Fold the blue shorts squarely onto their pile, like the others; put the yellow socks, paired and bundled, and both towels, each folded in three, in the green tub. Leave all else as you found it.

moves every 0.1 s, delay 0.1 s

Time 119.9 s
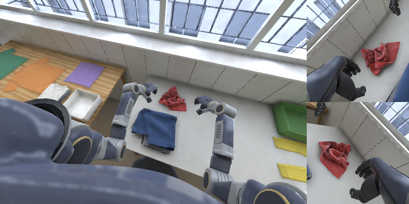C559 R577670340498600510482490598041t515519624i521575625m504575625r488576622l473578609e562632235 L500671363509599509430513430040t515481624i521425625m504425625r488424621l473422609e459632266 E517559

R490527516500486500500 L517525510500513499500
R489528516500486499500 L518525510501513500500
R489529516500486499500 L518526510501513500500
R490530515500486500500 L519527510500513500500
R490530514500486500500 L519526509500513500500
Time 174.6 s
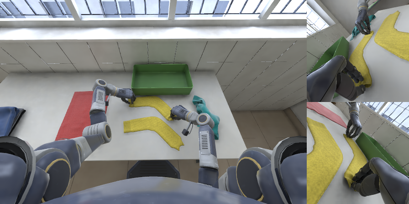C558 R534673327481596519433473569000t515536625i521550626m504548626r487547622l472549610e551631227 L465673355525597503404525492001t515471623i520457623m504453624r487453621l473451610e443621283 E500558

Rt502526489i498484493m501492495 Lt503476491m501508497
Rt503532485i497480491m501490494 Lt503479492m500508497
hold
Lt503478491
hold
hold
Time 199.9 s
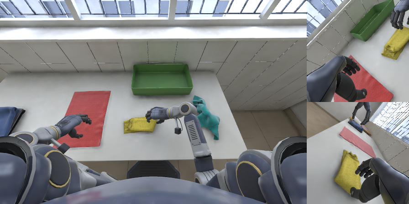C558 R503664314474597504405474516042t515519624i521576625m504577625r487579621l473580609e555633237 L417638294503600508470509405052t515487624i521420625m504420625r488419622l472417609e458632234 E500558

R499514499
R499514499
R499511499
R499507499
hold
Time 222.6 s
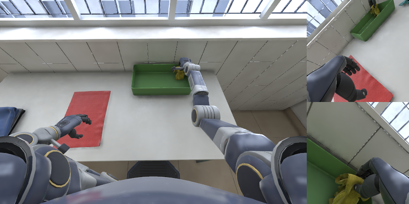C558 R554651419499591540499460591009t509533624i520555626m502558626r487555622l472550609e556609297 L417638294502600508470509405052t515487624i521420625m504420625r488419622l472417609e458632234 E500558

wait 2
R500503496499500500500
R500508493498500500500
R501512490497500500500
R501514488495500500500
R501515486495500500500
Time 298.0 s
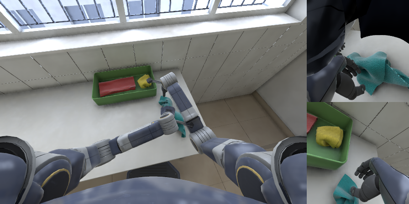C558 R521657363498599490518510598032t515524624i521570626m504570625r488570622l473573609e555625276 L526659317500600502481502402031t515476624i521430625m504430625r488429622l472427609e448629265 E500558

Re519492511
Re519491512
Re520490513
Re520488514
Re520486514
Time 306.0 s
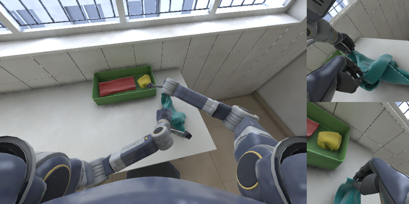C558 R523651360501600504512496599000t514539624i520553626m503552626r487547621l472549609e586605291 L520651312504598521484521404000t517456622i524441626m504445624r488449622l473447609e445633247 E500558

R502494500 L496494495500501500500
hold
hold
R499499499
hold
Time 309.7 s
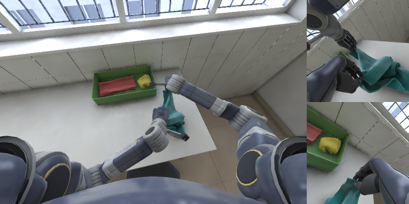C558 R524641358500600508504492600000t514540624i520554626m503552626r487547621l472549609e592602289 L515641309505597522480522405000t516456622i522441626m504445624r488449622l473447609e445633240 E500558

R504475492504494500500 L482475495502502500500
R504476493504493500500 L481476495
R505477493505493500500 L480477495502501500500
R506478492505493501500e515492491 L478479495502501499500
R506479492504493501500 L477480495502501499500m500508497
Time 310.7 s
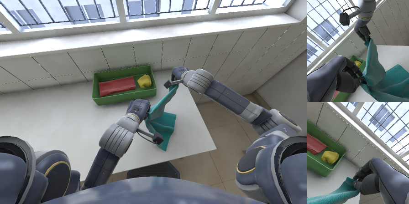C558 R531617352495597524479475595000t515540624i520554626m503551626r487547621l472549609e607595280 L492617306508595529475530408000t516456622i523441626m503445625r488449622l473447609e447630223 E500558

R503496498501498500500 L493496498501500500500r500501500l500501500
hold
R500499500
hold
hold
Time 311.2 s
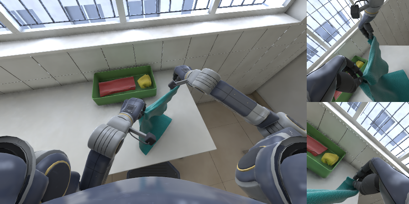C558 R532614351493596526476473593000t515540624i520554626m503551626r487547621l472549609e609595278 L489615305508595530474531408000t516455622i523441626m504445625r488450622l473448609e448630221 E500558

hold
hold
hold
hold
hold
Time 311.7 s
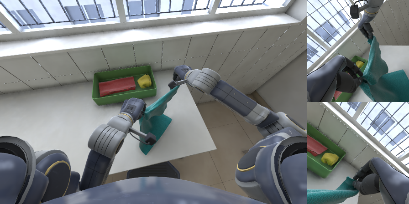C558 R532614351493596526476473593000t515540624i520554626m503551626r487547621l472549609e609595278 L489615305508595530474531408000t516455622i523441626m504445625r488450622l473448609e448630221 E500558

hold
hold
hold
hold
hold
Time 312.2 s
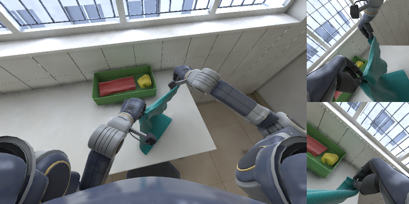C558 R532614351493596526476473593000t515540624i520554626m503551626r487547621l472549609e609595278 L489615305508595530474531408000t516455622i523441626m504445625r488450622l473448609e448630221 E500558

hold
hold
hold
hold
hold
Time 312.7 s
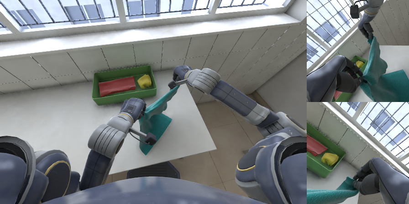C558 R532614351493596526476473593000t515540624i520554626m503551626r487547621l472549609e609595278 L489615305508595530474531408000t516455622i523441626m504445625r488450622l473448609e448630221 E500558

hold
hold
hold
hold
hold
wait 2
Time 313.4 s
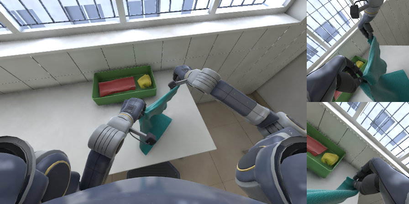C558 R532614351493596526476473593000t515540624i520554626m503551626r487547621l472549609e609595278 L489615305508595530474531408000t516455622i523441626m504445625r488450622l473448609e448630221 E500558

hold
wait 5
R493504499500499500500 L494505499499499500500
R486510500499498499500e494500508 L489510499498497501500e507492477
R479516500498496499500e490501512 L483515499498496501500e509488469
R475520500497495499500e487504514 L478520500497495500500
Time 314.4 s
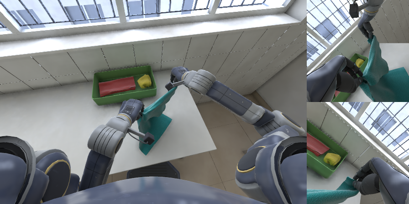C558 R528618351494597525474474593000t515540624i520554626m503551626r487547621l472549609e608595280 L486618305507596528477529407000t516455622i523441626m504445625r488450622l473448609e449628216 E500558

R472522499497495499500e484507514 L476523500496494500500
R472522499497495499500e483506513 L476523500497494501500
R472523498497495499500e483506512 L476524499497494501500
R473524497497496499500 L476524499497494501500
R474524497497496499500 L477525499497494501500
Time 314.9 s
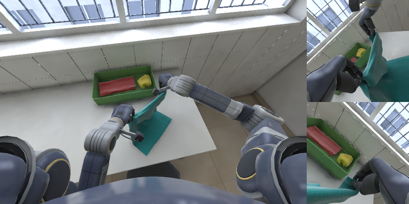C558 R513630351493598518465481592000t515540624i520554626m503551626r487547621l472549609e599598287 L473631306504597522487523404000t516455622i523441626m504445625r488450622l473448609e454620201 E500558

R475524497497496499500 L477525499497494501500
R475524496498496499500 L477525499496495500500
R475525496498497499500e481506509 L477525500496496500500
R475525496498497499500e481505509 L477526500497495501500
R475525496498497499500e480506507 L477527499497495501500i497520492
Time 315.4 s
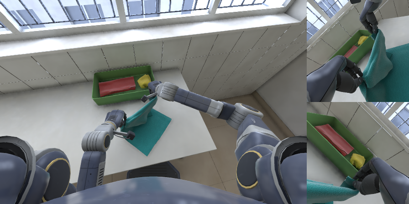C558 R499644350495599512459487590000t515540624i520554626m503551626r487547621l472549609e589602292 L460645306501599516496516401000t516456622i523442626m504445625r488450622l473448609e457617197 E500558

R476525495498497499500e479506506 L477527499497496500500
R476525495498497499500 L477527500497496500500t503475487
R476526495498496499500 L477528499496495500500
R478526495498497499500 L478527499496495500500m501509496
R483520496499498500500 L483521499498497501500
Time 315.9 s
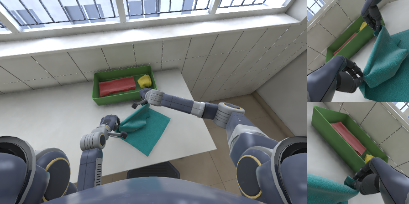C558 R486659347496600507453492588000t515540624i520554626m503551626r487547621l472549609e577605296 L448661305500600509505509401000t516456622i524442626m504445625r488450622l473448609e458618198 E500558

R489513497499498500500 L488514499499498501500
R495506497 L494507499t503474487
Lr500501500
Li496520492
Ll500501500
hold
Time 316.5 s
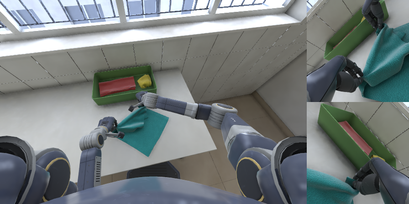C558 R482664346497600506451493587000t515540624i520554626m503551626r487547621l472549609e572607296 L443666306499600507507507401000t516456623i525442626m504445625r488451622l473448609e458619200 E500558

hold
hold
L501499499
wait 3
Rt503528487i500481492m502492496r500502501l500502500 L500499499t502478488i494517492m501507496r499498500l499498500
R500498500t501511495i501495497m501503498r499511501l498509501 L500498499t500494496i495506496m500498498r499492501l499494500
R500497500t500491500i502510500m501514500r500515501l499520501 L500497499t499514501i498492499m500488500r500482500l499486501
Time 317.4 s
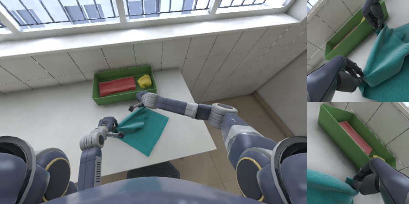C558 R482664346497600506451493587000t515540624i519554626m503551626r487547622l472549609e572607296 L444666306499600507507507401000t516455623i525443626m504445625r488451622l472449609e458619200 E500558

R500497499t500483500i503515499m501519500r500517500l500520500 L500497499t500521502i498488499m500488500l500482500
R500497499t499481501i501515499m501515500r501510499l502513499 L500497499t501522503i499487500m500488501r501492499
R501497499t500489500i501509499r501509499l501506499 L500497500t500512501i499493500m500494500r500494500l501493499
R501497499t500497500i500502500m500501500r500505500 L500497500t500503500m500498500l501497500
R501495499l500501500 L501496499i500501500
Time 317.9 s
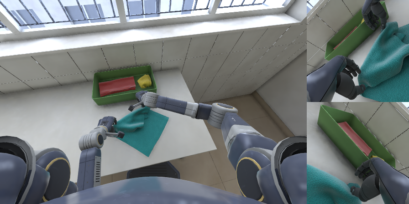C558 R482663346497600506451493587033t515523624i521571625m505570625r488567621l472572609e572607296 L444664306499600507507507401032t515477624i521429625m504430625r488433621l472429609e458619200 E500558

R502488498500498500500e504492506 L502488498500498500500l500499500
R504479497500496500500 L504479496499497499500
R508472495499493499500 L509472494499495499500
R512469494499491499500 L514470492499494500500
R517479492499490499500 L518480489498493500500
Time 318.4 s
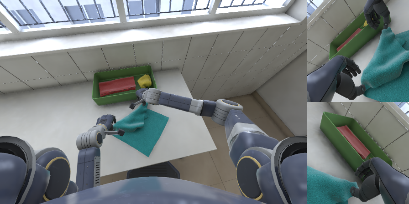C558 R484654345497600505446494584032t515523624i521570625m504570625r487570622l472573609e576602299 L446656304500600506512506401031t515477624i521430625m504430625r487430622l472428609e460619199 E500558

R520492489499489500500e525490495 L522492487498493500500
R523499487499489500500e528491491 L528499484499493500500
R527500486499488499500e530490489 L533500481500492500500
R529499485499488499500e532490486 L536500479500492500500
R531499484499488500500e532487485 L538500479499493500500e504482484
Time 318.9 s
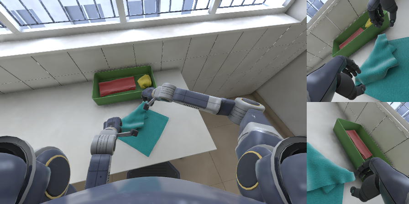C558 R495649339497600503429496571032t515523624i521570625m504570625r487570622l472573609e591597295 L459651297499600504526504403031t515477624i521430625m504430625r487430622l472428609e464611191 E500558

R531500483499488500500e532483485 L537500479499493500500e500486487
R529501483500488499500e529482485 L533501480500492500500
R527504483500487499500e525481487 L530504482500492499500
R526508483499486499500 L528507483499491499500e505495498
R525515484499485499500 L527513484499491499500e498504503
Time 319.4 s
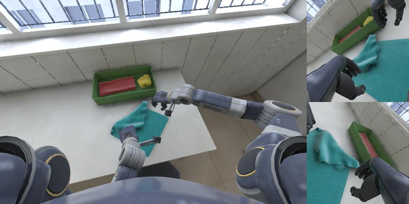C558 R512650331497600503415496552032t515523624i521570625m504570625r487570622l472573609e607588287 L478651286499600503540503408031t515477624i521430625m504430625r487430622l472428609e467601184 E500558

R523520484499486499500 L524517486499491499500e495509506
R518518487499489499500 L518516488499493500500e493513508
R512512491500492499500 L511512492500495500500e492513508
R506506494500495500500 L505506496e495508505
Le498502502
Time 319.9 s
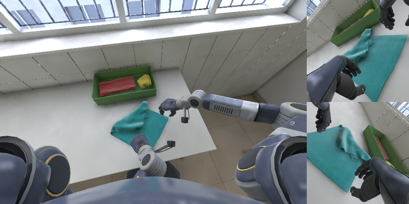C558 R523659324498600501405498532032t515523624i521570625m504570625r487570622l472573609e613583281 L490659279498600502553502415031t515477624i521430625m504430625r487430622l472428609e464606187 E500558

R499500499
hold
L499500499
hold
L499500498
L498500498
L498500499
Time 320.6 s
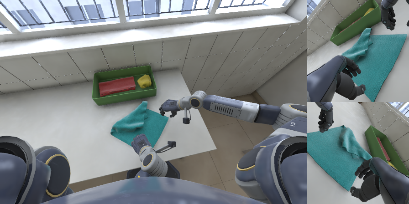C558 R523659323498600501405498530032t515523624i521570625m504570625r487570622l472573609e613584281 L490660279499600502553502415031t515477624i521430625m504430625r487430622l472428609e464607187 E500558

hold
hold
Le497504503
Le491510507
Le486514510
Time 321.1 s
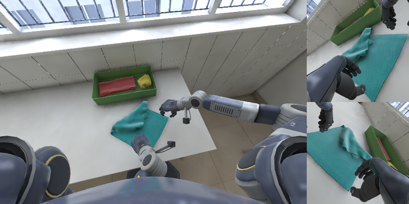C558 R523659323498600501405498530032t515523624i521570625m504570625r487570622l472573609e613583281 L490660279499600502553502415031t515477624i521430625m504430625r487430622l472428609e463607188 E500558

R498500499 L500500499500499500500e487513510
R496503499500498499500 L501504497e494507507
R493508499500496499500 L503508496499498500500
R491512499500494500500 L504512496500496499500
R491514499500493500500 L505514496500495499500
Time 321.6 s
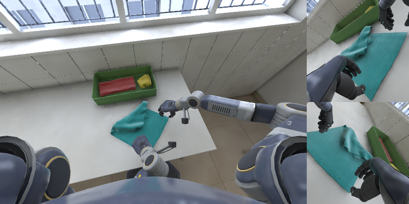C558 R522662323499600500404499526032t515523624i521570625m504570625r487570622l472573609e612584282 L491662278499600501555501417031t515477624i521430625m504430625r487430622l472428609e459612192 E500558

R491516499500493499500 L504516496500495500500e500506507
R493516499500494499500 L503517496500496500500
R496517499500495500500 L501517497499497500500
R499516499 L500516498
R500512499 L500513499500499500500
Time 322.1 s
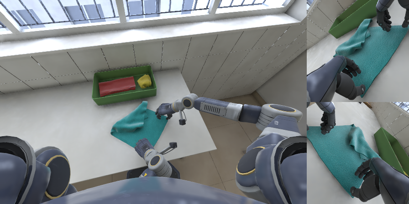C558 R519671323499600500401499515032t515523624i521570625m504570625r487570622l472573609e607591285 L493671277499600500562501421031t515477624i521430625m504430625r487430622l472428609e460614194 E500558

R500507499 L499508499
R499504499 L499504499
Lt500499500r500504500l500504500
Rt500501500 Lt501494499i500502500m500501500r500505500l500505500
Lt501490498i500504499m500502499
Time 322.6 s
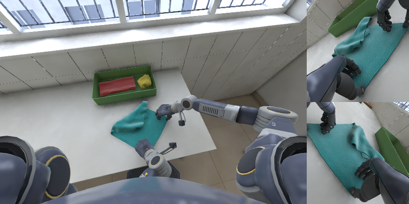C558 R518673324499600500401499516032t515523624i521569625m504569625r487570622l472573609e605593285 L493674277499600501562501422031t515477624i521430625m504430625r487432622l472430609e460615195 E500558

Rt500505500i500495500m500496500r500494500l500495500 Lt501485497i500507499m500503499
R499503500 L498504500t502479494i500512497m500506499r500501500l500501500
R498503500i500495500m500496500r500494500l500495500 L498503501t503476491i499514496m500508498r500502500l500502500
R497503500t500504500i500495500m500496500r500494500l500495500 L498503501t502481492i499512496m500508498r500503500l500503500
R497503500t500504500i500495500m500496500r500494500l500495500 L498502502t501488495i500510497m500506499r500504500l500504500
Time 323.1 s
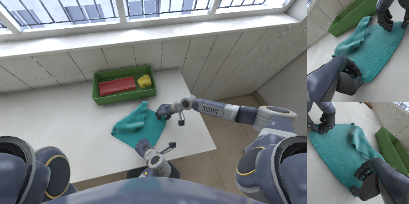C558 R518673323499600500401499515024t515526624i521565625m504565625r487564622l472567609e605593285 L493674278499600501562501422000t517453618i521441623m504438622r488436622l472434609e460615195 E500558

R497503500t500504500i500495500m500496500r500494500l500495500 L497502502m500505500l500504500
R497503500t500505500i500495500m500496501r500494500l500495500 L497501502t501491496i500510498m501505500r500503500l500504500
R497503500t500505500i500495500m500496501r500494500l500495500 L497501502t501489495i499510497m501505499r500503500l500504500
R497503500t500505500i500494500m500496500r500494500l500495500 L497502502t502488495i499511497m500505499r500503500l500503500
R497503500t500506500i500494500m500495500r500494500l500495500 L497502502t502487494i499511496m500505499r500503500l500503500
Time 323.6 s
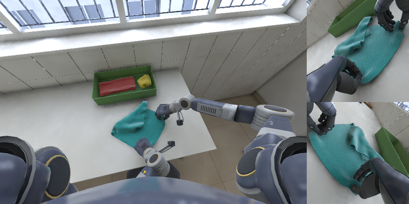C558 R516673324499600500401499515012t515531625i521557626m504557625r487554622l472559609e604593286 L491674279499600501562501422000t516451618i521444623m504443623r488442621l472440609e460615196 E500558

Rt500506500i500494500m500495500r500494499l500494500 L497502502i499512496m500505499r500503500
R499504499t500507499i500494499m500496500l501494500 Lt502486493i499513495m500506498r500503500l501503500
Rt500503499i500493498m500495500l501494500 Lt502485493
R500504499i500497499m500495500 Li499513495r500502500
Rm500494500 Lm501505498l500501500
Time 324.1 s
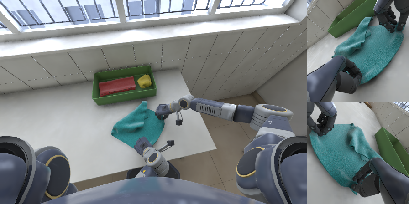C558 R515673324499600500401499516005t515532625i521551626m504552626r487547621l472550610e603593287 L491674280499600501562501421000t515450618i521445624m504445623r488446621l473444609e459616196 E500558

Rt501514497i500494498m500498499 Lt503486493i499514495m501504499l500501500
Rt503526491i499488495m500496496 Lr500501500
Rt504537484i498482492m500493495 Lt504485492m500503499l500501500
Rt504536483i498481491m501491495 Lt504484492i499515494m500504499r500502500l500502500
R500503500 L499502499
R500499500m501491495e500497502 L498499499500500500500
R499494501500500501500t504535484e502495502 L497494500t504483491i500516493r500501500
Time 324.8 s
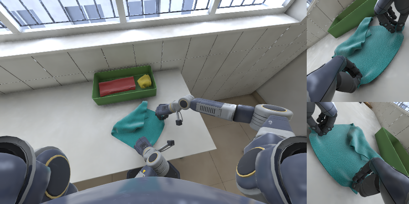C558 R515673324499600500401499516001t515534625i521551626m505551625r487547621l473549609e603593287 L491674280499600501562501421000t515450619i520445625m504449623r488449621l473447609e459616196 E500558

R497489501i498480491 L497488501501500501500m500504498
R496484501501500502500 L496484501502500501500l500501500
R497483501501501503500t504535483m500490495 L495483501502501501500i499517493
R497483501501502503500 L495484501502503502500t500513505i500500501m500497502r500501500l500501500
R497484501501503503500t504536483 L494485502503503502500t500509505i500504500m500501502r500504500l500503500
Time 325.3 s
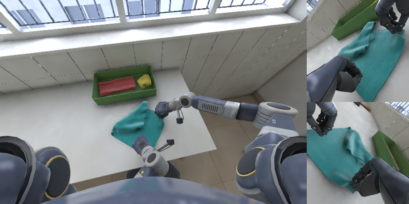C558 R514667324496600501401496516001t515535625i522550626m504550625r487547621l473549609e605591287 L489667280498600503562504421000t515449619i521444625m504449623r488449621l473448609e459615194 E500558

R497485502501503503500i497480490 L493485504503503502500t500507505i500506500r500499500l500499500
R496485502500503503500t505535484 L492485505503503502500t500501502
R497485502500503503500m503489495 L492486505503503502500t501490497i499509497m501503499
R497488502501503503500e503494500 L492488504502503502500t502482493i499512495m501505498
R498494501e502495501 Lt501488495i499509496m500503498
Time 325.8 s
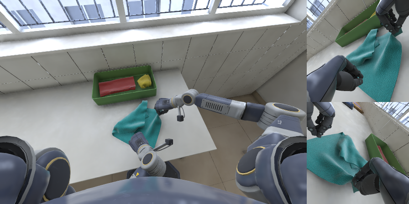C558 R512658326490599502403490521000t514542623i521547625m501552626r487547621l473549609e608589285 L486659283494599509556510418000t515457624i521448626m504450625r488449621l472447609e455614194 E500558

Re500499501 L498499501t501494498i499505498m500502499
L499500500t500499499i499503499m500501500
hold
hold
L502501499i500503499
